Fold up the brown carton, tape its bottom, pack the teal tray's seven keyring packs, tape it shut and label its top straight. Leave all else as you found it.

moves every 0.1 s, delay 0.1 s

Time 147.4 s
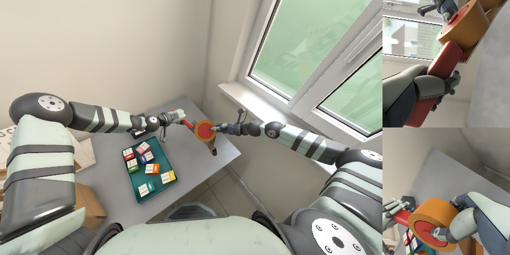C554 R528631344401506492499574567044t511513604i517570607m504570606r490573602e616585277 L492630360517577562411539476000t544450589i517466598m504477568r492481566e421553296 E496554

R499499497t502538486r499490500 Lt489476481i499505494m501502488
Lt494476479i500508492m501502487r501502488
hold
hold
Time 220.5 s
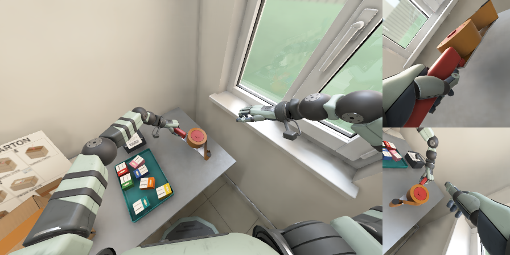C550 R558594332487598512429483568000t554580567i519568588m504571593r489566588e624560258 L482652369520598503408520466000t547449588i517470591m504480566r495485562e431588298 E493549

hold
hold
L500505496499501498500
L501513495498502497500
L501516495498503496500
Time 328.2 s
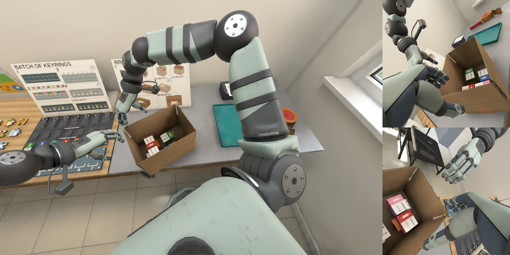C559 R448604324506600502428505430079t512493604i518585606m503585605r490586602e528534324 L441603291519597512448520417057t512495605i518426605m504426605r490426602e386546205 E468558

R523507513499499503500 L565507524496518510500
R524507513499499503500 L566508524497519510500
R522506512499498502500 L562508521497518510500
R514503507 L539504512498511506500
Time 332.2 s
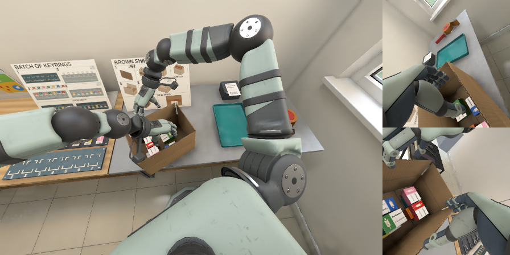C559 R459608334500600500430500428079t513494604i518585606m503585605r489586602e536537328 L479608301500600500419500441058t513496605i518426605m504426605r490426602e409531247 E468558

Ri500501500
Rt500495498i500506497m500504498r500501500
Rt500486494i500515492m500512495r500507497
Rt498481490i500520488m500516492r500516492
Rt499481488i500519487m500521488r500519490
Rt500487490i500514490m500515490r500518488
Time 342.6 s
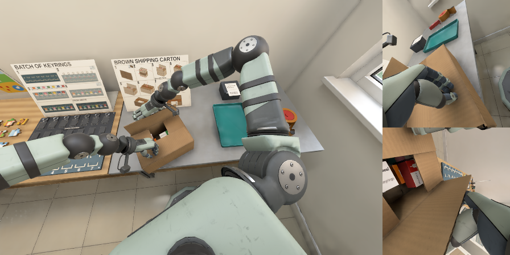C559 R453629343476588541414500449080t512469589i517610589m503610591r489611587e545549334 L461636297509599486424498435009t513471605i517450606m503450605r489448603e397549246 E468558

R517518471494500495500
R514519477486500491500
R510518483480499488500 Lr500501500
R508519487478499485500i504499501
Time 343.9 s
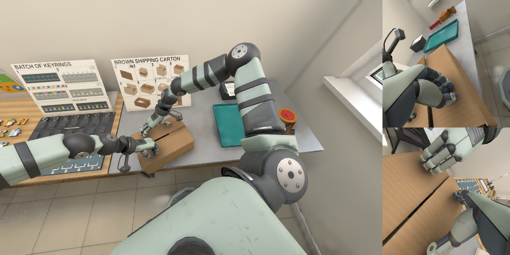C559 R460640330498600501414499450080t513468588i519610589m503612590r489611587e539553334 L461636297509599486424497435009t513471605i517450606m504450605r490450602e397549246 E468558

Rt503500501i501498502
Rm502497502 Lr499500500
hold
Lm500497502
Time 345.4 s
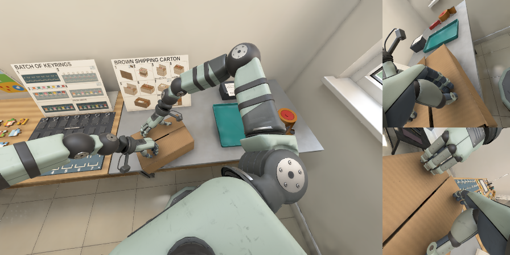C559 R460640330498600501414499449080t514469588i518610590m503611591r489611587e539554335 L461636297509599486424498435009t513471605i517450606m503450605r489450602e397549246 E468558

R498476504 L503474493
R497463506 L505462491m500497501
R497457506i501499501m500501499e502482494 L505457491m500502499e501477483
R497456505t499499500m499503498 L504456492m500503498e502479482
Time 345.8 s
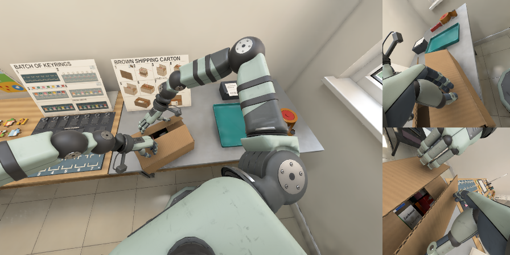C559 R460631332499600501414500449080t513469589i518609590m504608593r489611587e540548333 L462627295509599485424497435010t513471605i517450606m503447607r489450602e397542242 E468558

R497457505i500501499 L504457494e503479482
R497469503 L503469496e503486488
R499486500 L501486498
R500497500
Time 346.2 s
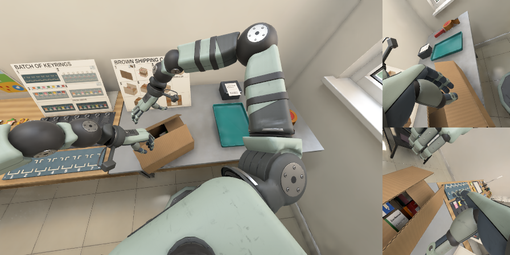C559 R458614334499600501414500449080t513469589i518610590m504610591r489611587e542541330 L463610293508599485424497435009t513471605i517450606m503450605r489450602e398534235 E468558

hold
L501500499
hold
R501500498
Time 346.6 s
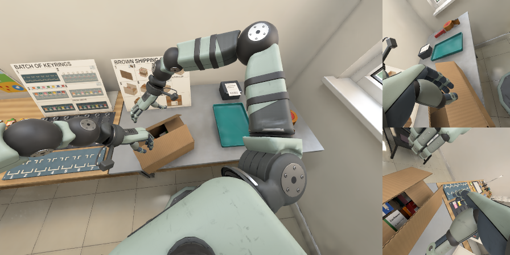C559 R458613334500600501414500449080t512469589i518610590m504610591r489611587e542540330 L463609292509598485424497435009t513471605i517450606m503450605r489450602e398534234 E468558

R501500498 L502500498
L502500498
R501500499
hold
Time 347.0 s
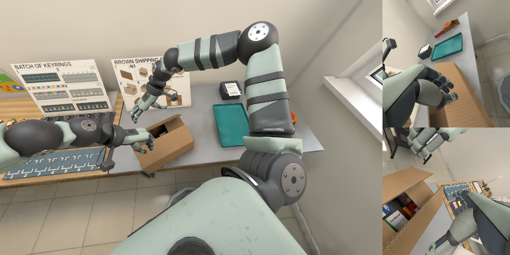C559 R458614334500600501414500449080t512469589i518610590m504610591r489611587e542540330 L463609292509598485424497435009t513471605i517450606m503450605r489450602e398534234 E468558

hold
hold
B501498495
B502494486
B504489476
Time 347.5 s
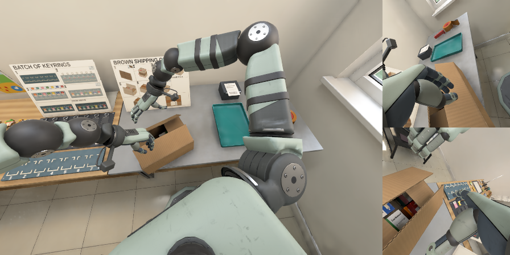C559 R459614334500600501414500449080t512469589i518610590m504610591r489611587e542541331 L464609292509599485424497435009t513471605i517450606m503450605r489450602e398534234 E468558

B506484467
B507480459
B508476450
B509473442
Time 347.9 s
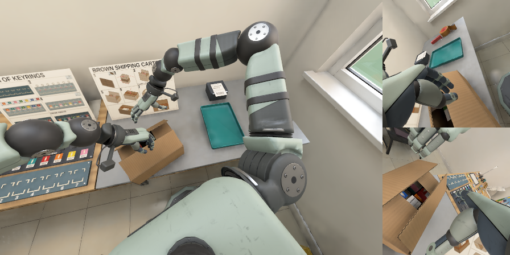C559 R459614334500600501414500449080t512469589i518610590m504610591r489611587e540541330 L464609292509598485424497435009t513471605i517450606m503450605r489450602e398534231 E468558

B509470436
B510467431
B511465426
B511464423
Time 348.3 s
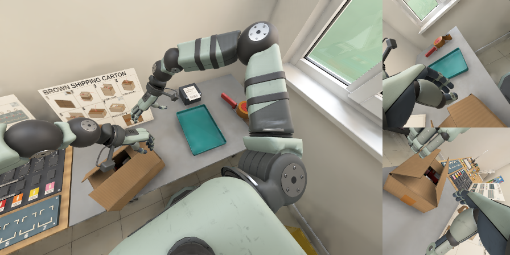C559 R459614334500600501414500449080t512469589i518610590m503610591r489611587e543540330 L464609292509599485424497435009t513471605i517450606m503450605r489450602e399534234 E468558

B511463421
B511462420
B511462420
B511463421
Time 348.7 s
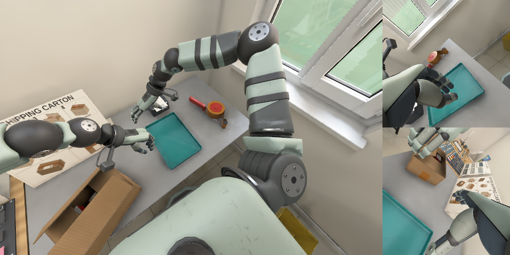C559 R459614334500600501414500449080t512469589i518610590m503610591r489611587e538540329 L464609292509598485424497435009t513471605i517450606m503450605r489450602e397533229 E468558

B511464424
B511466428
B510468434
B509472440
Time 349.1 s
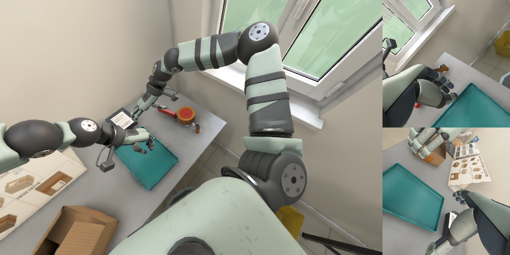C559 R458614334500600500414500449080t512469589i518610590m503610591r489611587e538540329 L463609292508598485424497435009t513471605i517450606m503450605r489450602e397533229 E468558

B508475446
B507479453
B506482463
B505487472
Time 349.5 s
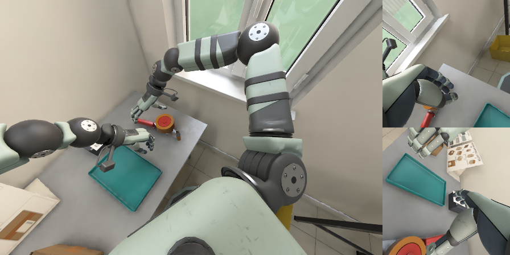C559 R458614334499600501414500449080t512469589i518610590m503610591r489611587e540540329 L463609292508598485424497435009t513471605i517450606m503450605r489450602e397533231 E468558

B503491481
B502496491
hold
hold
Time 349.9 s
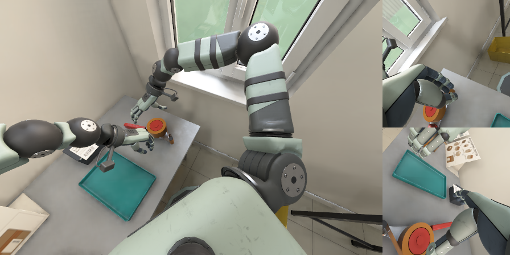C559 R458614334499600501414500449080t512469589i518610590m503610591r489611587e542540329 L463609292508598485424497435009t513471605i517450606m503450605r489450602e397534233 E468558

hold
hold
hold
E504499
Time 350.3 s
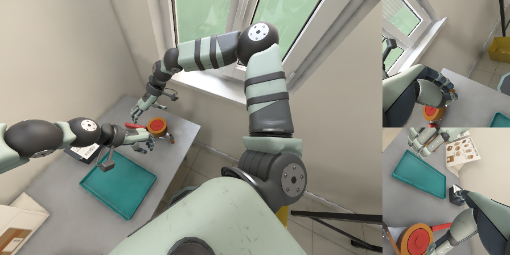C559 R458614334500600501414500449080t512469589i518610590m503610591r489611587e542541330 L463609292509599485424497435009t513471605i517450606m503450605r489450602e398534234 E468558

E524491
E553480
E579470
E588467
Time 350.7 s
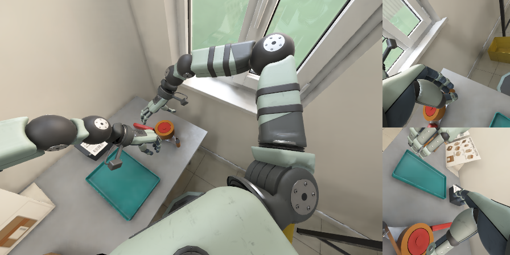C556 R472615338500600501408500461080t512469589i518610590m503610591r489611587e555541323 L472610296507599484416497446009t513471605i517450606m503450605r489450602e399534247 E475556

E573472
E545483
hold
hold
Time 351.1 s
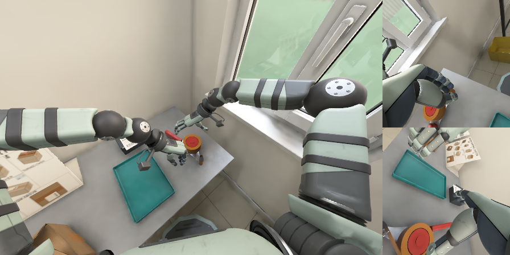C550 R504617341500600501401500489080t512469589i518610590m503610591r489611587e579544303 L492612300502598483404497472009t513471605i517450606m503450605r489450602e408537274 E492549

hold
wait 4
Rt500503503i500496504m500498502r500499501
Rt500510508i500489509m500492506r500495505
Rt502516511i500485511m500489509r500490509
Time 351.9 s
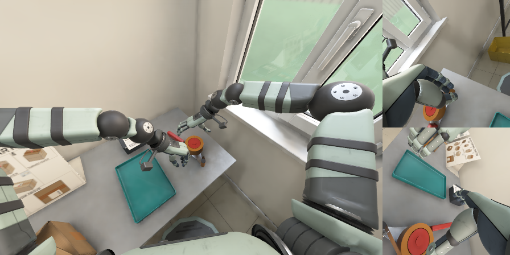C550 R506617340500600501400500490080t512469590i518609590m504610592r489611587e580544301 L493613301501599483404497474009t513471605i517450606m503450605r489450602e409537276 E493549

Rt501517511i500486510m500482512r500487510
Ri500488506r500485510
Ri500493504r500489506
Rt499503501r500492504
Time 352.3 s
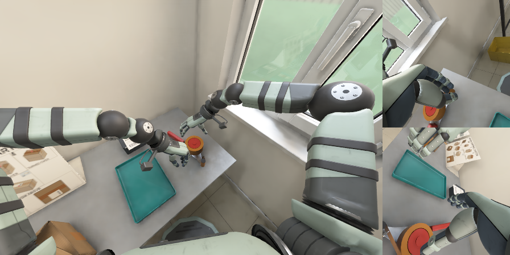C550 R506617340500600501400500490080t513487603i518591603m504592605r489595600e580544301 L493613301501599483404497474009t513471605i517450606m503450605r489450602e409537276 E493549

hold
R502500499497504501500 L499500501t500503500i500498500m500498500r500497500
R507502499490513505500 L497502506500499500500t500506500i500494500m500494500r500494500
R512503500484520508500 L495504510501498500500t500509500i500491500m500491500r500491500
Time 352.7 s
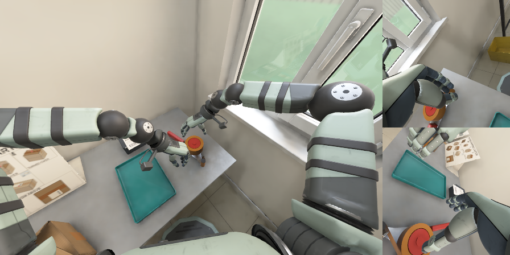C550 R506617340499600499400499493080t513490603i518589604m504590605r489590602e581544302 L493613301501599483404497473010t513472605i517449606m503449605r489449602e409537276 E493549

R514504500481523509500 L495505511501498500500t500511500i500489500m500489500r500490500
R514505500481523509500 L495505511501497500500t500512500i500489500m500489500r500489500
R514505499481523509500 L495504510501497500500t500512500i500489500m500489500r500489500
R514504498481524509500 L494504511501498500500r500492500
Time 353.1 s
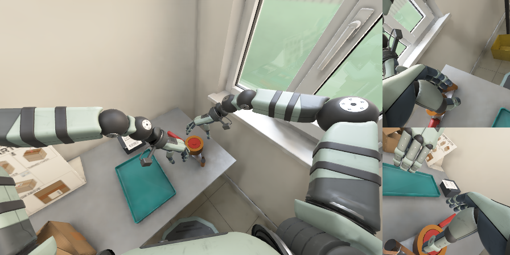C550 R511619340482595475404489527080t512490603i518589604m504590605r489590602e591553300 L490615306502599484405497470033t513483605i517438606m503437605r489438602e408538276 E493549

R514505499481524509500 L494504511501498500500
R514505499481523510500 L494504511501498500500
R514506498481523509500 L494504511501498500500
R513506497481523509500 L494505511501498500500
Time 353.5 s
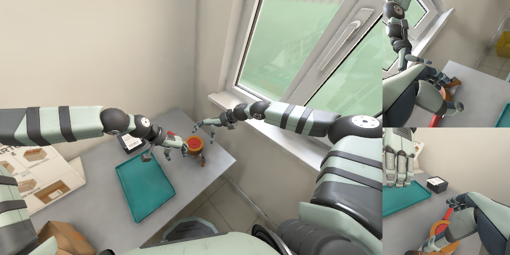C550 R517621340457581460422489562080t512490603i518589604m504590605r489590602e603563294 L488617311503599485406498467048t513491605i517431606m503430605r489430602e408540277 E493549

R513505498482524509500 L494505511501497500500
R513505497482524509500 L494504511501497500500
R513505496481523509500 L494504511501498500500
R513506497481523509500 L494504511501498500500
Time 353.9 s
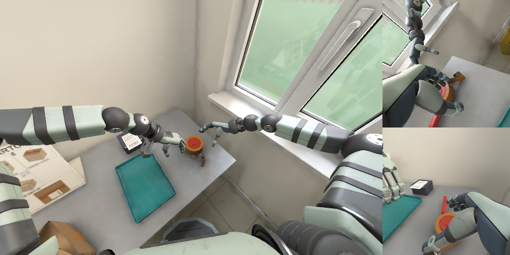C550 R522623339432562460450502587080t512490603i518589604m504590605r489590602e612570286 L486619317503599486407498463048t513491605i517430606m503430605r489430602e408541278 E493549

R513506497481523509500 L494504511501497500500
R513506496481523509500 L494504511
R512505496481523509500 L494504511501498500500
R512505495481523509500 L494504511501498500500
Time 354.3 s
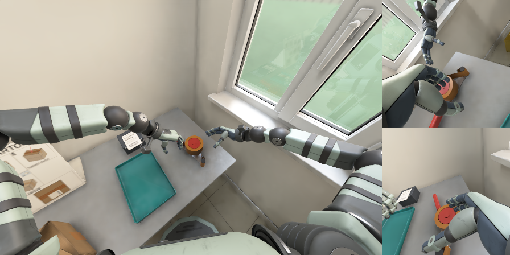C550 R527625338413540472481524595080t512490603i518589604m504590605r489590602e618575277 L483621322504599488408498460048t513491605i517430606m503430605r489430602e408543280 E493549

R512505495481524509500 L494505511501498500500
R511505496482523508500 L494506512501497500500
R510504496484520508500 L494509517501496500500
R508503496486516507500 L495513524502495501500
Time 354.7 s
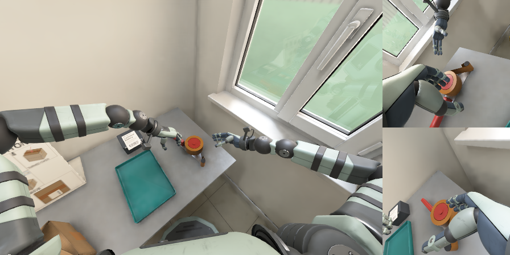C550 R533627338403523496508549587080t512490603i518589604m504590605r489590602e622577269 L481623328504599489410499457048t513491605i517430606m503430605r489430602e409545281 E493549

R505502497490512504500 L496519532503493502500e512517516
R503501498494508502500 L497525541504492502500
L498531548504491502500
R500500499 L498534553505489502500
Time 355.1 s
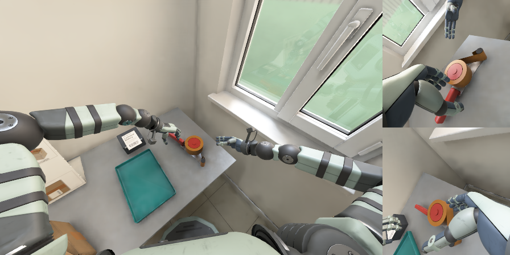C550 R535628337402516512520563575080t512490603i518589604m504590605r489590602e623578266 L480631343503600493414499448048t513491605i517430606m503430605r489430602e414551288 E493549

R500500499500500500500 L498535555505488503500
L499529546505490502500
L500515523503495501500
L499503505
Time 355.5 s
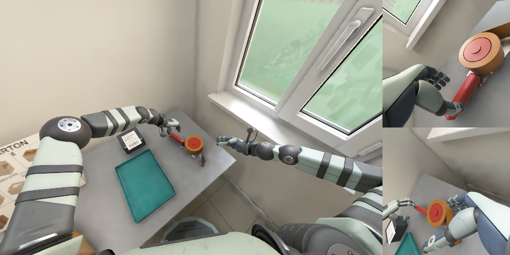C550 R536628337402515513520564574080t512490603i518589604m504590605r489590602e623578265 L479646365500600499423499436048t513491605i517430606m503430605r489430602e427564297 E493549

hold
hold
hold
hold
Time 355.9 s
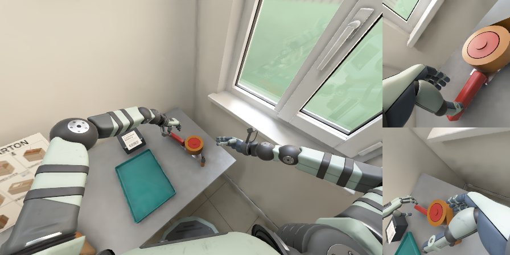C550 R536628337402516513520564574080t512490603i518589604m504590605r489590602e623578266 L479647367500600500424500435048t513491605i517430606m503430605r489430602e429566297 E493549

R499499500 L499500500
R498499500 L498499500
hold
hold
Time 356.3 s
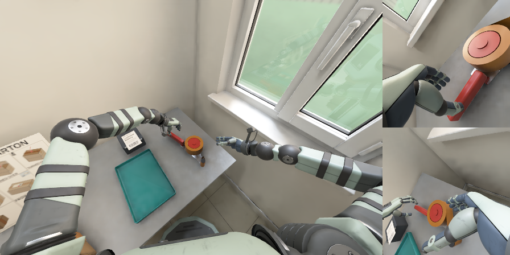C550 R535628337402515513520564574080t512490603i518589604m504590605r489590602e623578266 L479647367500600500424500435048t513491605i517430606m503430605r489430602e429566297 E493549

R500499499
hold
hold
L499500499
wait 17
L499509498
L500518498
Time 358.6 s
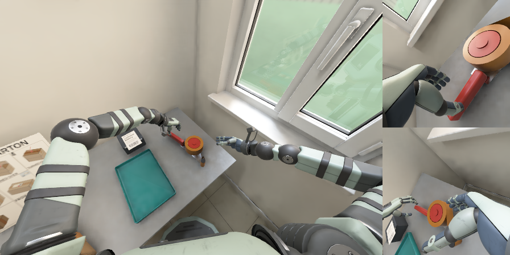C550 R536628338402515513520564574080t512490603i518589604m504590605r489590602e623578266 L479647368500600500424500435048t513491605i517430606m503430605r489430602e429566297 E493549

L500523498
L499522499501501500500
L499522498
L500520498
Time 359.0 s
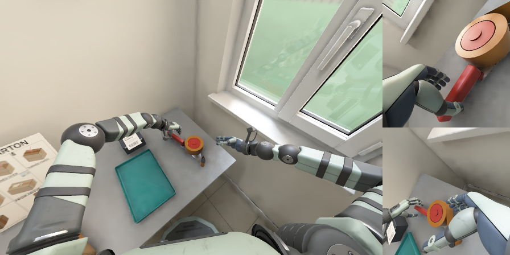C550 R536628338402516513520564574080t512490603i518589604m504590605r489590602e623578266 L479657367500600500424500435048t513491605i517430606m503430605r489430602e431574298 E493549

L499513498
hold
L499499499
hold
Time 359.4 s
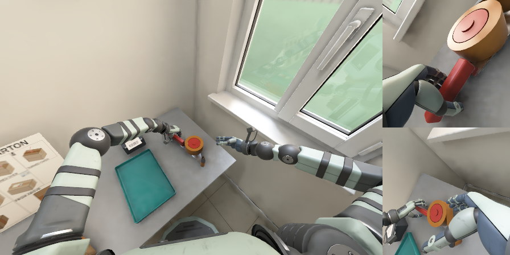C550 R535628338402515513520564574080t512490603i518589604m504590605r489590602e623578266 L479662367500600500424500436048t513491605i517430606m503430605r489430602e431576299 E493549

hold
hold
hold
L499498498
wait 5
Lt500496500i500502500m500503500r500503500
Lt500494500i500504500m500505500r500505500
